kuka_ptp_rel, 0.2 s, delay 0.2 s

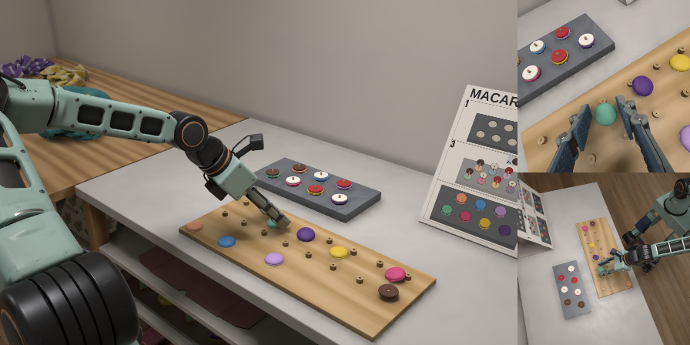R joints -70 66 -72 107 -118 -29 13, 618 69 840, 51 -36 -78, -58 -81 0, 44. Torso joints 275. Camera -259 -383 1421, 78 43 -44, 47 -88 -3

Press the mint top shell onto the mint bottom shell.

; hold
